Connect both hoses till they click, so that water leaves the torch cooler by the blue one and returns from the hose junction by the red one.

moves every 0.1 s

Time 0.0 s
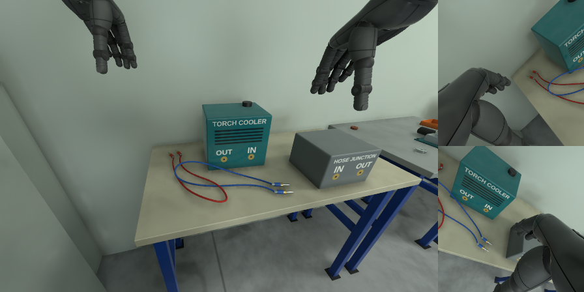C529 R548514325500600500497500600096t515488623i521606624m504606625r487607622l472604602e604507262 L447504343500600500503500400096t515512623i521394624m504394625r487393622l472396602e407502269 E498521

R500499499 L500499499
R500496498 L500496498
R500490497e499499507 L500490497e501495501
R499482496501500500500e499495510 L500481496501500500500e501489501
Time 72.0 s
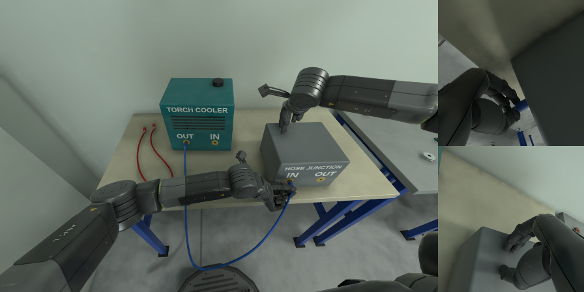C546 R555597366502600495529504596023t515527624i523562625m506567625r490540566l479540559e610539298 L557624318598510514510401500000t515459624i524439626m506450623r490458556l478458551e437596294 E491546

Ri505522503
Ri505522503
R498517497t500499500i505524503m501501501 Lt507456471m499518488r500499500
R498512498i505524503 L499500500500500500500t505467482i496520491m499510493r500500501l500501501
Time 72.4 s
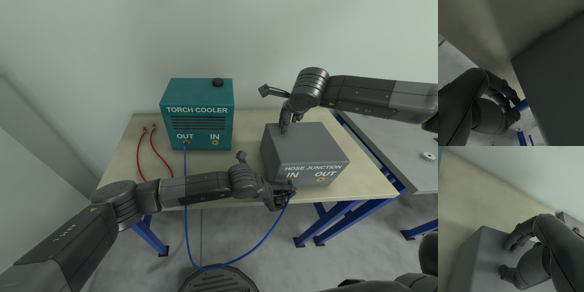C546 R555597365502600494529505596024t515526624i524564625m506568625r490540566l479540559e610539298 L557624318598510514510401500000t515459624i524439626m506450623r490458556l478458551e437596294 E491546

R499507498496499499500i504525502m500501500 L498500502t501493496i498505497m500495499r500501506l501502505
R499506499 L497500502t500513501i500495499m500484502l500501505
R499506500496500499500i503522501 L495500502t499516501i500494499m500483502r500501504l501502507
R499504500i502515500 L489500501t499518501i500495500m500485502r500500502l500501505
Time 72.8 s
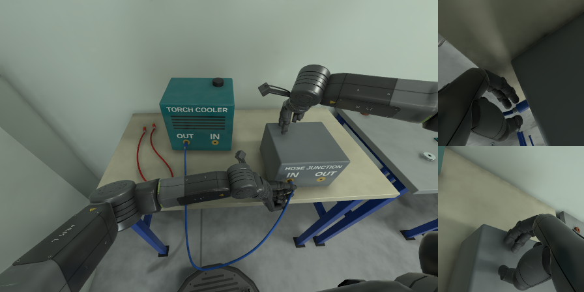C546 R555596364502600493528506596031t515526624i526576627m506568625r490540566l479540559e610538297 L556624318598510514510401500018t516468624i524435625m506436625r490459562l478460557e437596294 E491546

R499500500i501511500 L484498499t499508500m500495500r500500502l501501504
R500494500i501506500 L475497497t500501500m500501500r500500502l500500503
R500488500i499499500 L469495495499499500500i500501500m500502500r500500502l500500501
R499483499499501499500i498488500e498491500 L475491495495497499500i500501500r500500502l500500499
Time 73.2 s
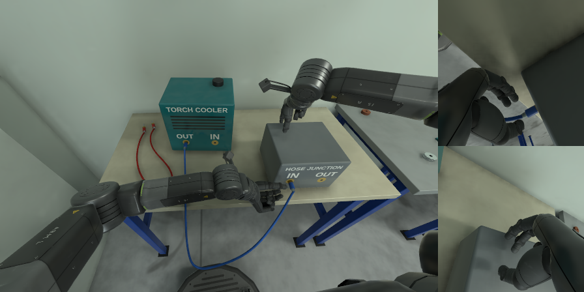C547 R555593364503599490529509595035t515526624i526583627m506568625r490540566l479540559e610537296 L545622316598511516510401502028t515475624i524432625m506432625r490459565l479461561e427596291 E491546

R498482498500503499500i497485499e496489501 L484487496490494497500
R499485498499505498500i498487498 L489482498485490496500r500501501
R500488499498508498500 L488481500482486497500
R499485500498511497500 L486480503480484498500
